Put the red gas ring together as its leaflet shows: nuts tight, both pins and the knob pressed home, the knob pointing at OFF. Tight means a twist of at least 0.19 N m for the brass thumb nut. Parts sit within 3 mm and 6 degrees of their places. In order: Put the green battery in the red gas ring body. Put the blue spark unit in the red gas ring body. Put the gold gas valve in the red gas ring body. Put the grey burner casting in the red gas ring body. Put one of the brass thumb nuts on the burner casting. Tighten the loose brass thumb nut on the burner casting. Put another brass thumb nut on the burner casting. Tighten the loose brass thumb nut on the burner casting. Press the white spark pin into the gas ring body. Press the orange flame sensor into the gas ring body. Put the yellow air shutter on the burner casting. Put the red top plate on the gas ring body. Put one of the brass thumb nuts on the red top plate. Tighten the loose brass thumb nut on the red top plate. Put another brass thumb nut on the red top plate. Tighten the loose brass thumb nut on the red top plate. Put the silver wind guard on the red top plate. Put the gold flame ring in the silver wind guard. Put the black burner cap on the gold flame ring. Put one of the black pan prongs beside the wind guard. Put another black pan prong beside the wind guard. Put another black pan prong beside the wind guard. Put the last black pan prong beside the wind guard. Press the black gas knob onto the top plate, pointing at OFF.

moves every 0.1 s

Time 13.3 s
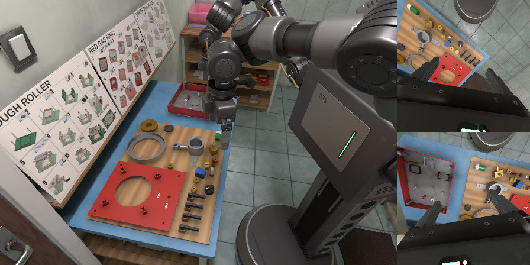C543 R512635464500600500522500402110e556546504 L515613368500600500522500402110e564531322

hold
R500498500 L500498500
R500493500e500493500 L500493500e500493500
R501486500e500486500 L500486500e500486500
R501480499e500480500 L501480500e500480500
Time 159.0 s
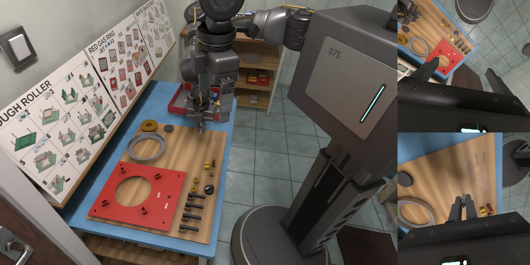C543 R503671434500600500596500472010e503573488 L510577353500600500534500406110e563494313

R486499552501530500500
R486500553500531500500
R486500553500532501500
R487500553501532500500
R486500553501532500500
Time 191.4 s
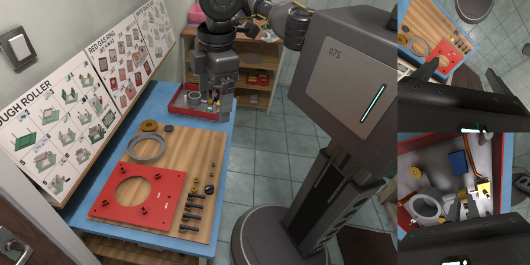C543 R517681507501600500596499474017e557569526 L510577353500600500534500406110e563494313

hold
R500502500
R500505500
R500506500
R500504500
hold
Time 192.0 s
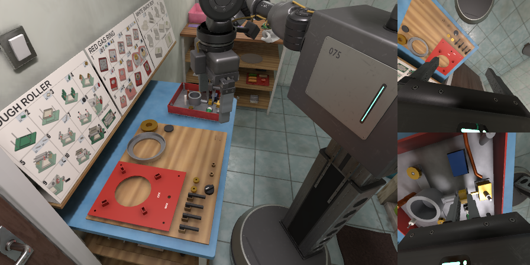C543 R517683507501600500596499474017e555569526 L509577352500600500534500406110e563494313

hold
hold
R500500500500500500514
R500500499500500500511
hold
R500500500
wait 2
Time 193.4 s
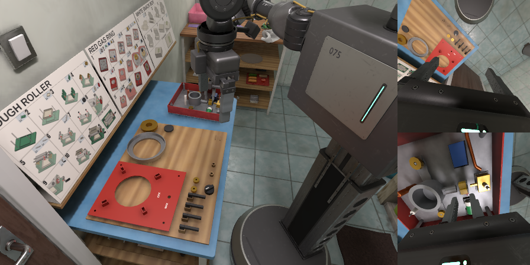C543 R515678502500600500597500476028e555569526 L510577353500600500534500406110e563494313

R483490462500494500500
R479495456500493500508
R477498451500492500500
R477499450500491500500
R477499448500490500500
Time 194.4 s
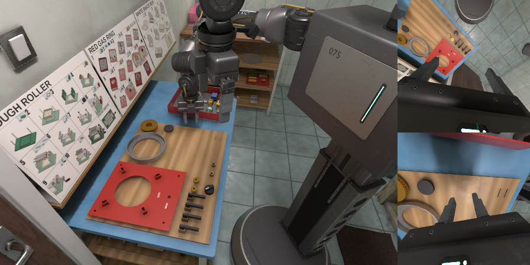C543 R491676450500600500599500513039e513574500 L510577353500600500534500406110e563494313

R476500448500487500500e463502454
R477499449500488500500e468503454
R477499449500488500500e472502454
R477499448500488501500e474502450
R477500449500488501500e478501451
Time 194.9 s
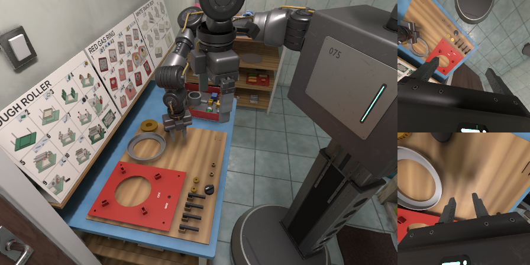C543 R479676422500600501594500535039e496575474 L510577352500600500534500406110e563494313

R477500449499489500500e481500450
R477500449499490500500e484502448
R477500449500490501500
R478501451500491501500
R479502453500493500500
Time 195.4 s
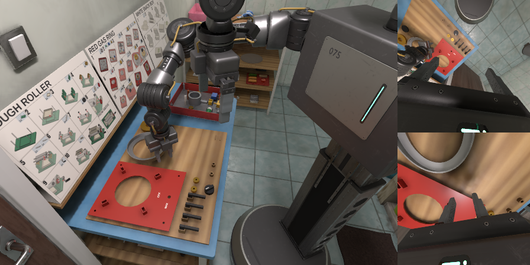C543 R467676395500600500586500551039e488576446 L510577352500600500534500406110e563494313

R483504461500495500500
R487506470500496501500
R491507481
R495507490
R498505497
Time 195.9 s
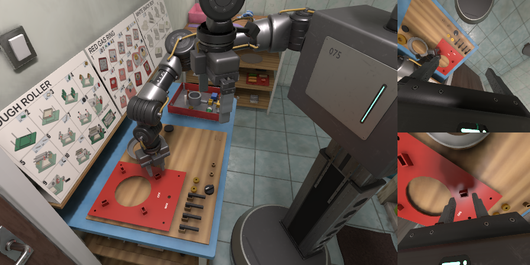C543 R461680383500600500583500555039e488580429 L510577352500600500534500406110e563494313

hold
R500500500500499500500
hold
hold
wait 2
R501506500
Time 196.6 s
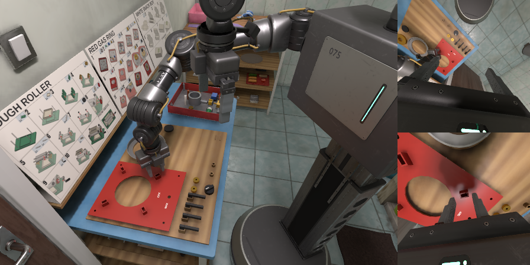C543 R461680383500600500583500556039e489580428 L510577352500600500534500406110e563494313

R501513499
R501517499500499500500
R500516499
R500513501
R500508500
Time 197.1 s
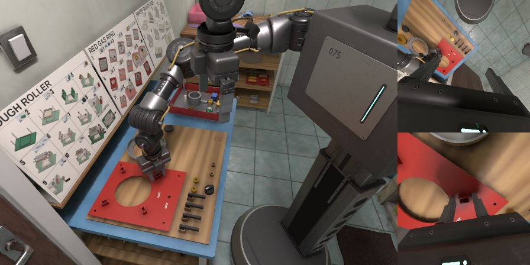C543 R461687383500600500582499557039e490585426 L510577352500600500534500406110e563494313

hold
R501501500
R500500500500500500461
hold
hold
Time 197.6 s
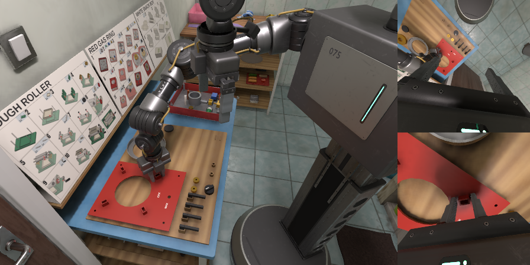C543 R461688383500600500582500557026e490586426 L510577352500600500534500406110e563494313

hold
hold
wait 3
R501493500
R501486500
R499476499
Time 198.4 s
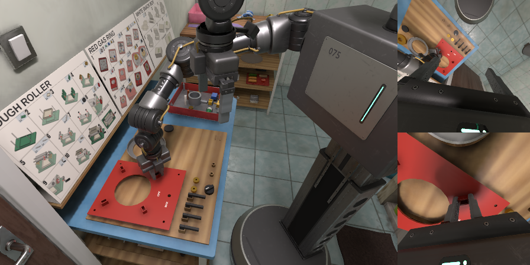C543 R462685383501600501582499557022e489584426 L509577352500600500534500406110e563494313

R499469499
R500467499e496477510
R501472500e497480509
R500480500e498486506
R500487500e499491505
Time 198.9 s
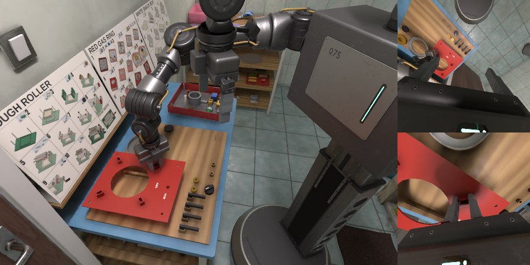C543 R462672383501600501582499557022e488575429 L510577352500600500534500406110e563494313

R499493499e500496504
Re500497502
R500499500499500501500
hold
hold
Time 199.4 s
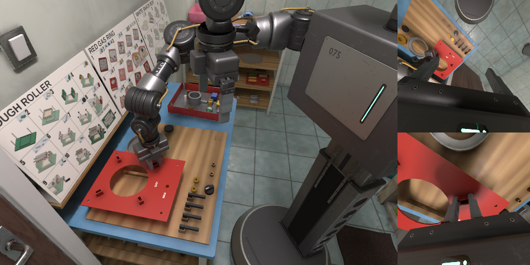C543 R461671383500600501582499557022e488573430 L509577352500600500534500406110e563494313

R501498499498500501500
hold
R500499500
R500498501
R502494504
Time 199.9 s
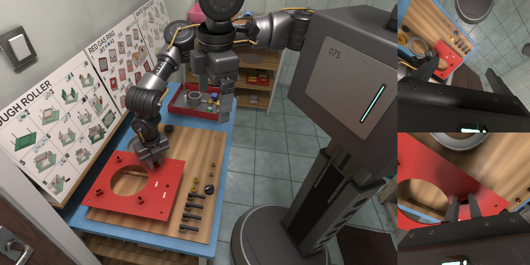C543 R462671384500600500582500557022e488573431 L509577352500600500534500406110e563494313

R504489508
R507488518
R511490528
R515493538
R517496542500501500500
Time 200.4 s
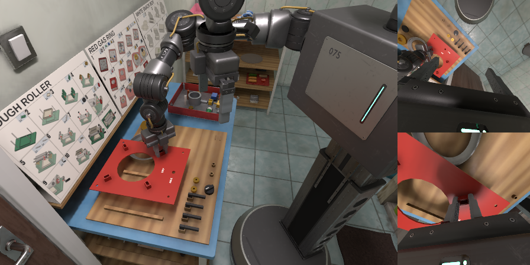C543 R467666397500600500583500556022e488570445 L509577352500600500534500406110e563494313

R518498544
R518498543
R518498543499501501500
R518498543
R518499543e516495541
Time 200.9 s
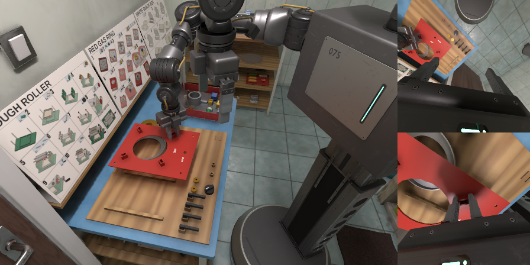C543 R476666421499600500583501555022e494569470 L509577352500600500534500406110e563494313

R517499544500501500500
R517499543
R518499543
R518498543
R518498544500501500500
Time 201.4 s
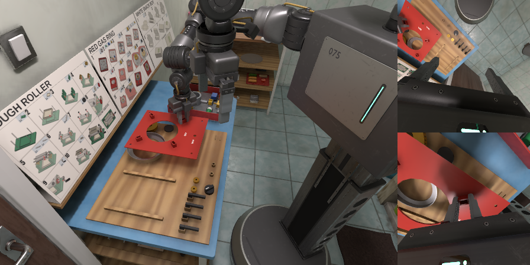C543 R485666444499600500584500555022e506568491 L509577352500600500534500406110e563494313

R518499543
R518499544499502501500
R517498543
R518498543
R518499543500501500500
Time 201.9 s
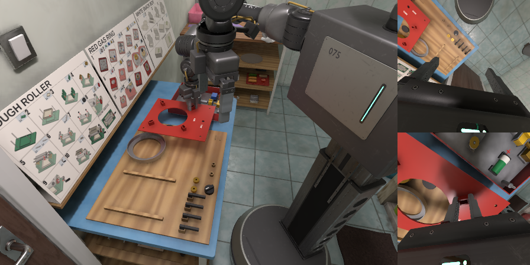C543 R495666468499600500585501553022e524568510 L509577353500600500534500406110e563494313

R518499544
R517498543500502501500
R518498543
R518499543
R518499544
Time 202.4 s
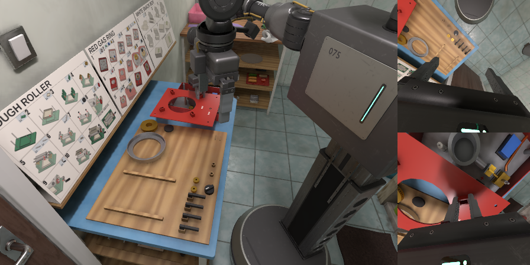C543 R504666491499600500585500552022e545569522 L509577353500600500534500406110e563494313

R518499544500501501500
R518499543e536504510
R517499542e535505509
R517499541500501501500e532504507
R516500538e527502505
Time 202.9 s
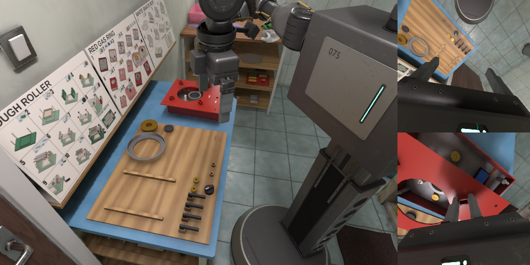C543 R513667514500600501586500551022e564570528 L509577353500600500534500406110e564495313

R513501533e520502503
R511503526499501501500
R508505520
R505505513500501501500
R503504506
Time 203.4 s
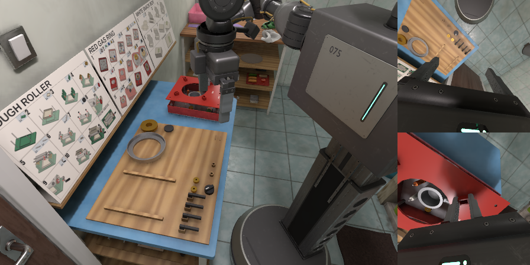C543 R517669526499600501587500550022e571570529 L509577353500600500534500406110e563494313

hold
R500499500
hold
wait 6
R500498498
hold
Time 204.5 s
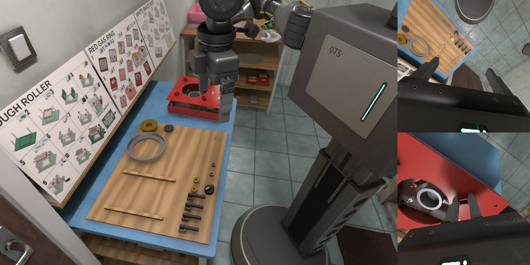C543 R518670526499600501587500550022e571570529 L509577353500600500534500406110e563494313

hold
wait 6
R501502499
R501506499499499501500
R501507500
R501507500
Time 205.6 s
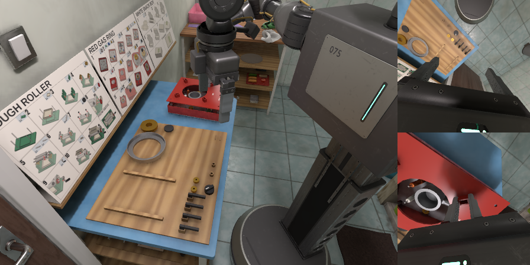C543 R518672526499600501586500551022e570570529 L510577353500600500534500406110e563494313

R500506499
R500505499
R500505499
R501504499
R500502499
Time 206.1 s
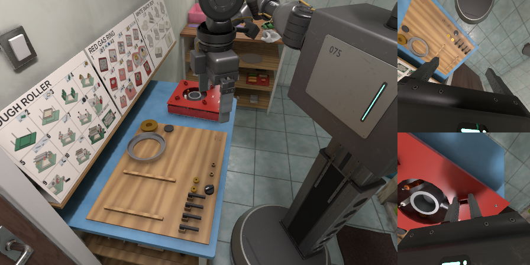C543 R518676526499600501586500551022e568571529 L509577353500600500534500406110e563494313

hold
hold
hold
R501501499
R501504499
R500505499
